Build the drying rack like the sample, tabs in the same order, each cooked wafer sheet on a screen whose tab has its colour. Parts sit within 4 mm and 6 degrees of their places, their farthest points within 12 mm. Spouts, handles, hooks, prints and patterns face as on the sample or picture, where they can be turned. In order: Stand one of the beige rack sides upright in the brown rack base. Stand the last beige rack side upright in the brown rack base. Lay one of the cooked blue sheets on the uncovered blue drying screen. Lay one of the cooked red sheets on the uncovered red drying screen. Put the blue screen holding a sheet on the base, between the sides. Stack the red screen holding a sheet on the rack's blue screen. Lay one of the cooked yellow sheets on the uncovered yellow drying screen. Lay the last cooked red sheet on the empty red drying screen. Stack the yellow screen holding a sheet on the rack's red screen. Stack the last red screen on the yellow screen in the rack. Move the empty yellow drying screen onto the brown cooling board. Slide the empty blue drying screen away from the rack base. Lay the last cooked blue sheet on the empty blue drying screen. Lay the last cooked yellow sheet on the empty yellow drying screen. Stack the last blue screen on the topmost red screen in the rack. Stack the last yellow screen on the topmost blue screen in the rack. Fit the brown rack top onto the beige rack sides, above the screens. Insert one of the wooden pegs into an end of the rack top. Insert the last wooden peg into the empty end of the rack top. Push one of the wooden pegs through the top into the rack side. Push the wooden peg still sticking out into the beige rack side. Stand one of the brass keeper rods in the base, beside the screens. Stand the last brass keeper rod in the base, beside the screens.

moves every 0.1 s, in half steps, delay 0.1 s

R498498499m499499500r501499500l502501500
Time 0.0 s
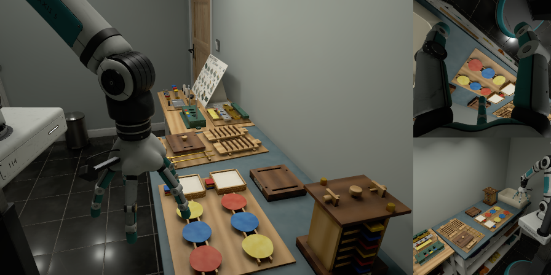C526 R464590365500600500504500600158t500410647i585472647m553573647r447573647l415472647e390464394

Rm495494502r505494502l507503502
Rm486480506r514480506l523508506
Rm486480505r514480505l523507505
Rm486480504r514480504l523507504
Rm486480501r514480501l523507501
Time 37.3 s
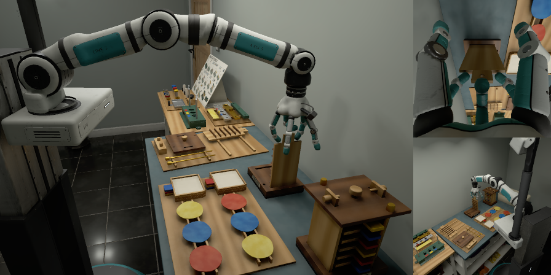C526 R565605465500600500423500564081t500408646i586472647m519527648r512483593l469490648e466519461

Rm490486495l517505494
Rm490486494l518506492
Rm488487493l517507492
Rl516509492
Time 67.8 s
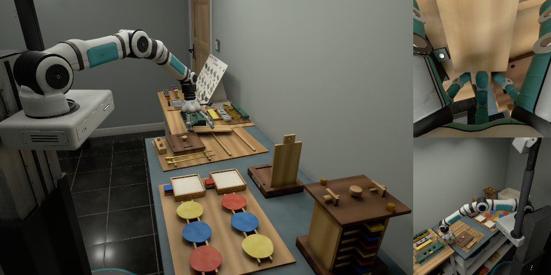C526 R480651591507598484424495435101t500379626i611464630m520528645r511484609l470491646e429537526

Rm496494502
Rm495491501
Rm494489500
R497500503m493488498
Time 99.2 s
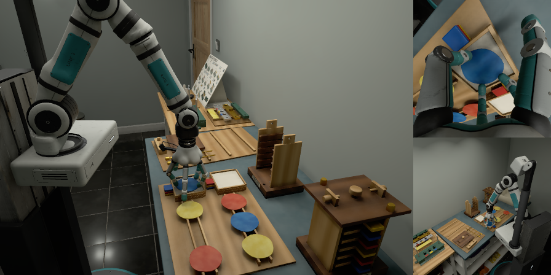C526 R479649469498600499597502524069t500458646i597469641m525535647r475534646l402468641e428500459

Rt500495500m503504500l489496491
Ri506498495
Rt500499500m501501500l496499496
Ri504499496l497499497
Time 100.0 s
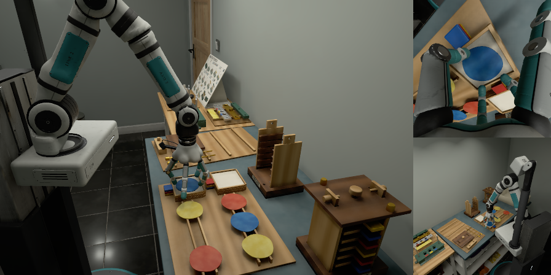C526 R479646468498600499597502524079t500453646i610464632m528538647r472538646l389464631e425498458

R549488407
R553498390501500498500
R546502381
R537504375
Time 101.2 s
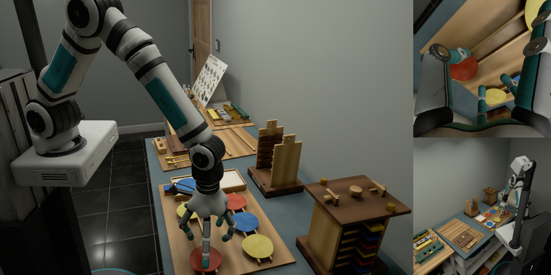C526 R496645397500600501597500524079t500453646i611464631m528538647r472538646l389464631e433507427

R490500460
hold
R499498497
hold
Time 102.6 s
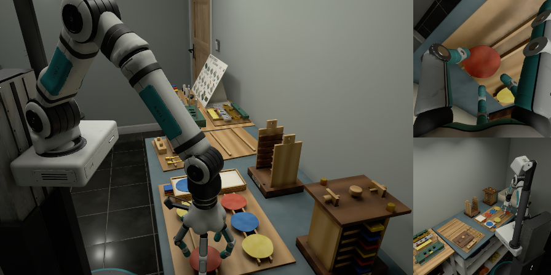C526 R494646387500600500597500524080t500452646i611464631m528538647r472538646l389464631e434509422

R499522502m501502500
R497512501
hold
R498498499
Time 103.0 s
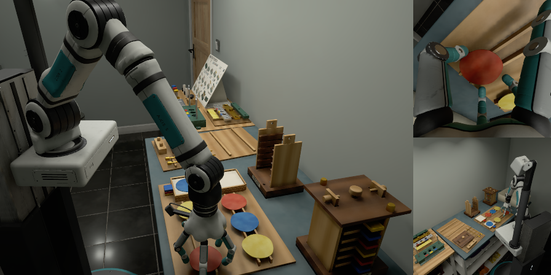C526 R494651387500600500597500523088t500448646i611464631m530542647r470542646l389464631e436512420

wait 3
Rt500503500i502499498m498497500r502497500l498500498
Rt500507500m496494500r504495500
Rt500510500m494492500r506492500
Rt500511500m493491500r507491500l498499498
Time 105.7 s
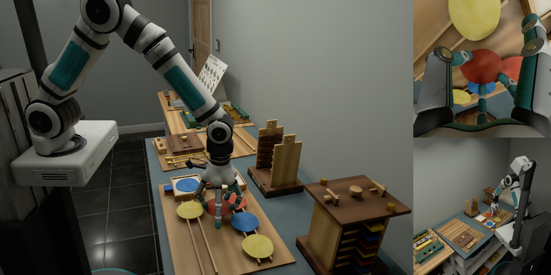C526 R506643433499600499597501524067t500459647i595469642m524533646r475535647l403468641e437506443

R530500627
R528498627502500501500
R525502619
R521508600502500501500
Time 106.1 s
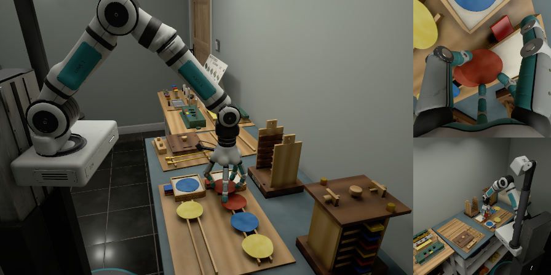C526 R512643461498600499597502524067t500459647i593469643m524533646r475535647l405469643e441509456

R515518568
R507526531
R500524506
hold
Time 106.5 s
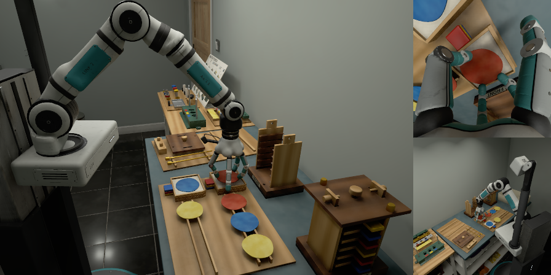C526 R516647477497600499597503524067t500459647i593469643m524533646r475535647l405469643e445514463

R499500497
hold
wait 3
R497498497
hold
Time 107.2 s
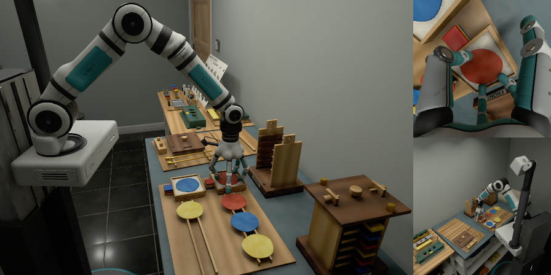C526 R516649477498600499597502524067t500459647i593469643m524533646r475535647l405469643e446514463

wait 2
R499496497t500504499i502500499m497497499r503496499l498500499
Rt500500499i509497494m500501500r500499500l492497494
Rt500496500i515495490m502504500r498502500l488496492
Rt500493500i515495489m504506500r496505500l488496491
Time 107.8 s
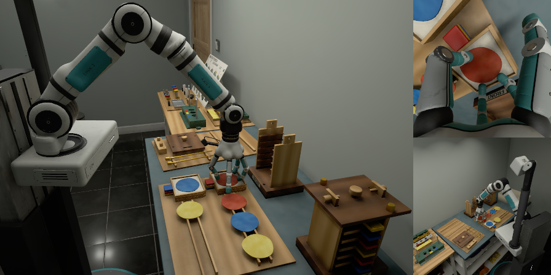C526 R516649477498600499597502524065t500460646i598468640m524532646r476533646l401468640e446514463

Rt500494501i512496491l489497491
Rm502503500l495499496
Rl494498494
Rl496499496
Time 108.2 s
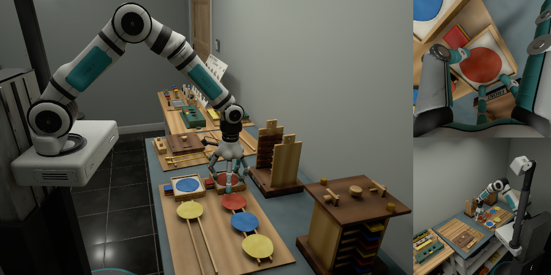C526 R516649477498600499597502524078t500453647i613463629m527538646r472538646l390465632e446514463

R496490499
R496476499
R499466497
R499464497
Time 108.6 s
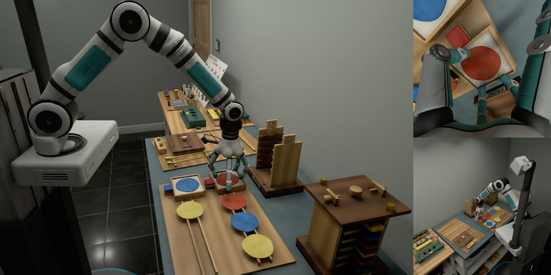C526 R516647477498600499597502524078t500452647i613463629m527538646r472538646l387464629e445513463

R499472497
R496486499
hold
hold
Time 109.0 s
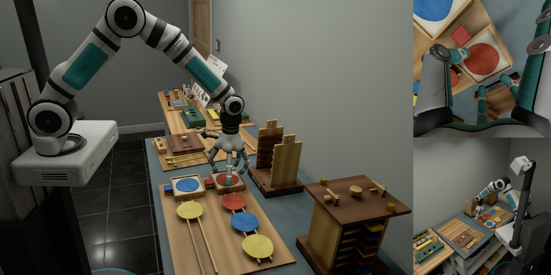C526 R516641477498600499597502524078t500452647i613463629m527538646r472538646l387464629e442511462

hold
Rt500476500i503499497m495493502r504494503l504501502
Rt500479501l516505512
Rt500471497m494492501r507491500l516505511
Rt500471493i502500498m493490499r509488497l516505510
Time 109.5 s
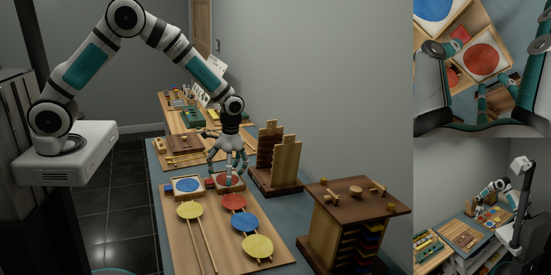C526 R516641477498600499597502524084t500433648i615462627m524533648r475534649l396466635e442511462

Rt500472491m494491498r509488496l517505509
Rt500480493i501500498r508489497l517505508
Rt500486494i502499498r507490497l518506507
Rt500490496i503499497m499499500r507490497l518506506
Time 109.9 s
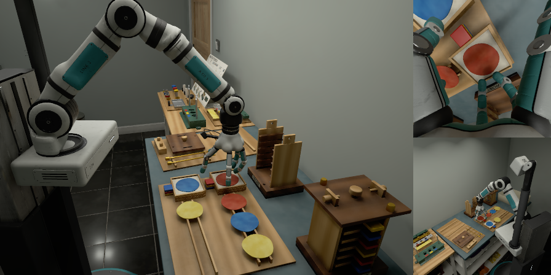C526 R516641477498600499597502524086t500401639i615463627m518524646r485521645l416473646e442511462

Rt500491496r507490496l518506504
Rt500493497i501499498r507491496l518506503
Rt500493496r507491495l518506502
Rt500493496i498501502r507491495l518506501
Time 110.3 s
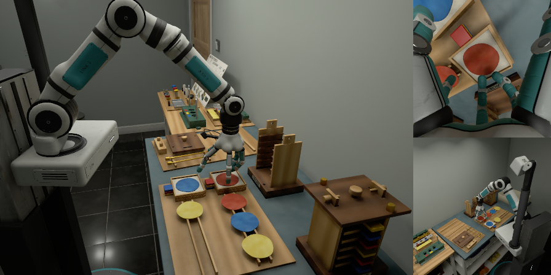C526 R516641477498600499597502524084t500390634i617462625m517523647r493510641l437480652e442511462

R498498495t500493496i496502504r506491495l518506500
R497498475503496499500t500493496r506491495l518506498
R494500448503490499500t500493494r506491494l518506497
R487500416505484498500t500494494r506492494l514505497
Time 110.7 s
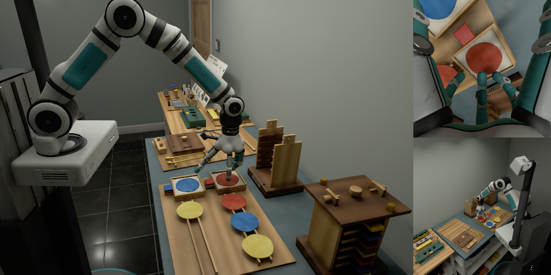C526 R516641474498600500597502526083t500381629i613464629m517523647r501499635l459487651e442510461

R480500391506480496500t500496496l511503496
R471502375507476494500t500497497l507502497
R463502372505474491500
R455502373504474491500
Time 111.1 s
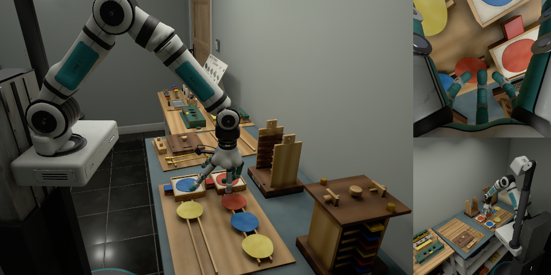C526 R511642450501600505591497541092t500376623i612464629m517523647r505493630l472491647e440507451

R449502377502476490500
R442502379501476492500
R434502382499474491500
R425502388495474490500
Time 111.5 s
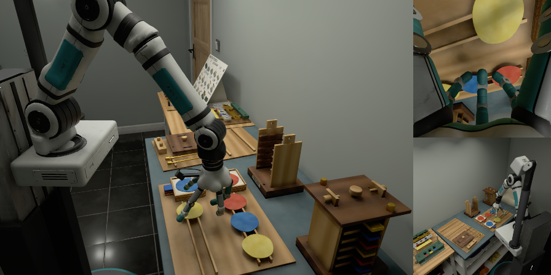C526 R501643424507599508582490557092t500375623i612464629m517523647r506492630l473491647e433504438

R421500394494476489500
R417500404493476491500
R418502417492478493500
R434502438491484495500
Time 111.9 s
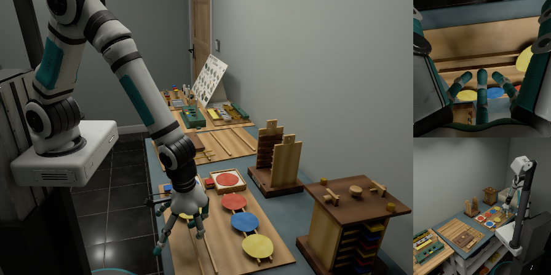C526 R486643404513599507571486569092t500375623i612464629m517523647r506492630l473491647e424500429

R453502460493490497500
R477500482496494499500
R491498495
hold
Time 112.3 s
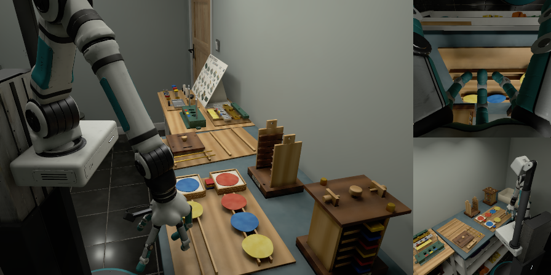C526 R476644394516599504564487576093t500375623i612464629m517523647r506492630l473491647e419499426

hold
hold
hold
R499500502
hold
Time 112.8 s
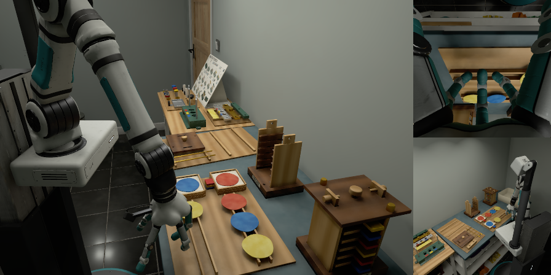C526 R476644394516599504564487576093t500375623i612464629m517523647r506492630l473491647e419499426

hold
hold
B499503500
B497510500
B495519500
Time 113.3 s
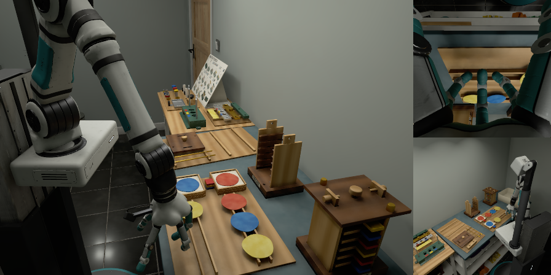C526 R476644394516599504564487576093t500375623i612464629m517523647r506492630l473491647e419499426

R498496506 B492528500
B490537500
B487544500
B486550500
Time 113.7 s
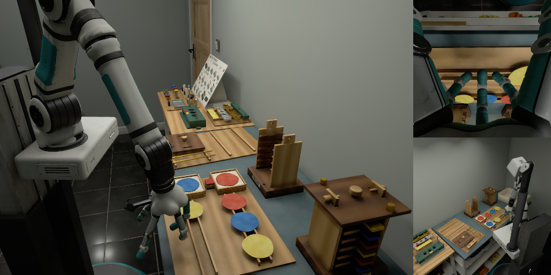C526 R474644403516599504564487576093t500375623i612464629m517523647r506492630l473491647e416499438

B485554500
B484556500
B484556500
B485555500
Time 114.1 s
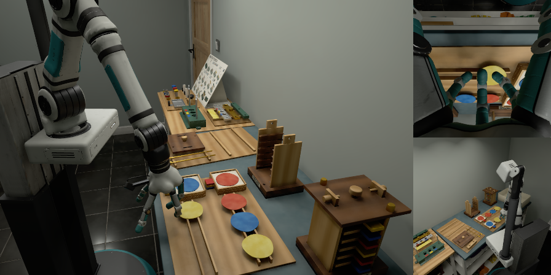C526 R469644426516599504564487576093t500375623i612464629m517523647r506492630l473491647e411499460

B486552500
B486547500
B488540500
B491532500
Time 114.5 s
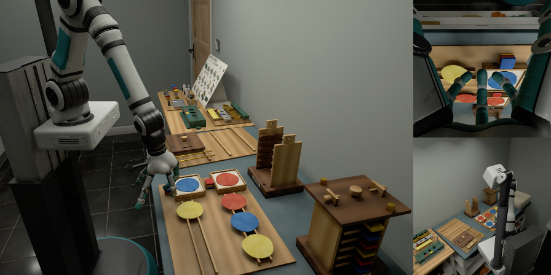C526 R463644452516599504564487576093t500375623i612464629m517523647r506492630l473491647e405499483

B494523500
B496514500
hold
hold
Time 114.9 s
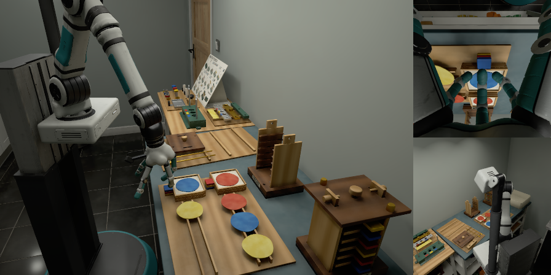C526 R460644463516599504564487576093t500375623i612464629m517523647r506492630l473491647e403499494

hold
hold
hold
R497516507
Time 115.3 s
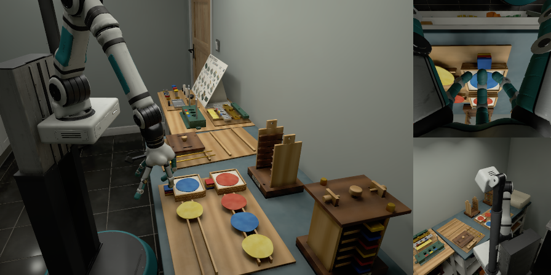C526 R461644462516599504564487576093t500375623i612464629m517523647r506492630l473491647e403499494

R496534509498500499500
R497536507
R497526503
R497514501
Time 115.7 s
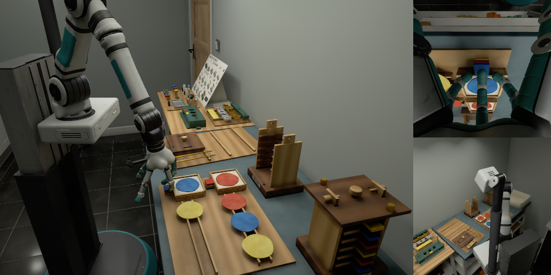C526 R460649464516599503564488576093t500375623i612464629m517523647r506492630l473491647e406501492

hold
hold
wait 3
R498498499
R499498497
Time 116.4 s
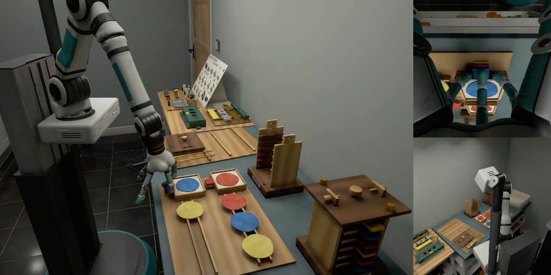C526 R460651464516599503564488576093t500375623i612464629m517523647r506492630l473491647e407502492

hold
hold
R497498501
Rm495494500r498502503l508503500
Rm495493500l509503500
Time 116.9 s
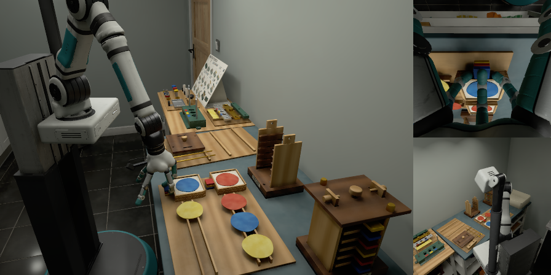C526 R460651464516599503564487576092t500375623i612464629m517523647r506492630l473491647e407502492

Rm492490496l513504496
Rm491488493l516505492
Rm490487492
Rm490489493l513507493
